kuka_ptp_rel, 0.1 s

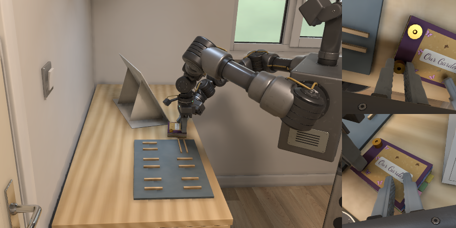R joints 85 34 -105 89 -21 13 -106, 622 -67 857, 21 77 -60, 97 -26 0, 14. L joints 107 -7 -126 74 -57 27 31, 569 8 860, 0 0 -100, 60 -80 0, 16. Torso joints 658. Base. Camera -55 1259 1483, 45 -81 -37, -87 -50 4

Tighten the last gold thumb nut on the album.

R: PTP_REL {A1 -0.03, A2 -0.04, A3 -0.01, A4 -0.09, A5 0.01, A6 0.04, A7 -0.02}
L: PTP_REL {A1 -0.07, A2 -0.04, A3 -0.11, A4 -0.08, A5 0.09, A6 0.02, A7 -10.97}
L: GRIP(14.0)
